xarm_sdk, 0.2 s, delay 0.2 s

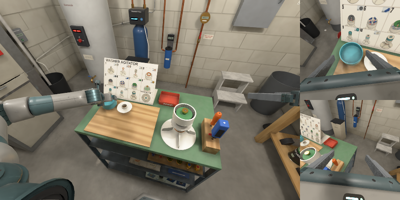R 611 -362 346, 69 35 -63, 37 -92 -11, 128. L 636 465 90, 60 27 -75, 41 -91 0, 128. Base. Camera 133 20 699, 68 17 -71, 24 -97 0
right.set_servo_cartesian([611.0, -362.2, 345.8, -170.3, -50.0, 14.7])
right.set_gripper_position(850)
left.set_servo_cartesian([635.7, 464.7, 89.9, 179.8, -41.2, 24.5])
left.set_gripper_position(849)
base.move(0.0, 0.0, 0.0)

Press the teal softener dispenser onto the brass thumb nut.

right.set_servo_cartesian([610.8, -362.2, 345.9, -170.2, -50.0, 14.6])
left.set_servo_cartesian([649.3, 466.9, 73.5, 179.8, -41.2, 24.2])
base.move(0.1, -0.1, 0.0)
